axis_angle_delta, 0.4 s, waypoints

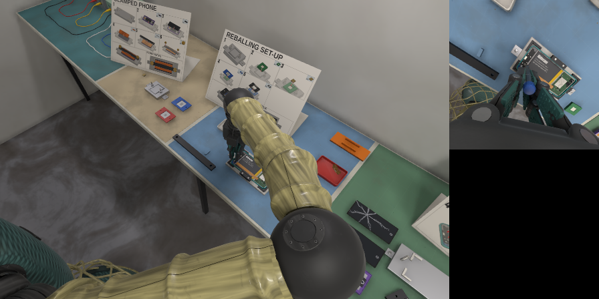R 715 -346 97, 0 0 -100, 3 -100 0, 8. Base. Camera 218 -550 856, 52 26 -81, 44 -90 -1

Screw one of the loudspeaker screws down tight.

position: 0.0 0.8 0.0; rotation: -0.01 0.00 -1.00 18.2; gripper: 0.7
base: 0.0 0.0 0.0
